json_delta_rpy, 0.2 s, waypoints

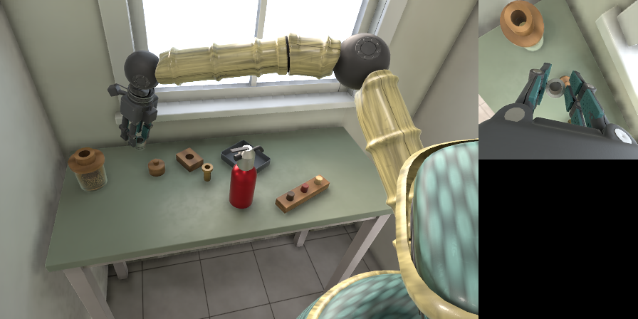R 816 161 999, 27 16 -95, 49 -87 0, 36. Camera 76 260 1560, 63 -39 -67, -46 -88 8

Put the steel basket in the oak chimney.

{"arm": {"position": {"x": 7.2, "y": 55.5, "z": 2.8}, "rotation": {"roll": 0.2, "pitch": -0.7, "yaw": 3.0}, "grip": 0.27}}
